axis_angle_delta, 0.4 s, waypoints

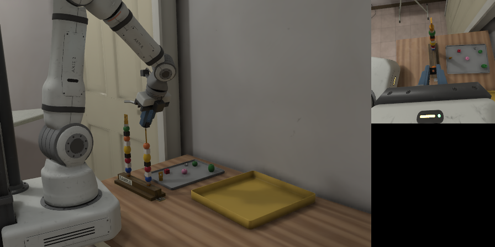R 373 201 271, -11 49 -87, 97 22 0, 16. Base. Camera -159 -1109 614, 45 86 -24, 88 -47 -3

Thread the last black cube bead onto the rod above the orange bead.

position: -0.2 0.6 -0.6; gripper: 1.3
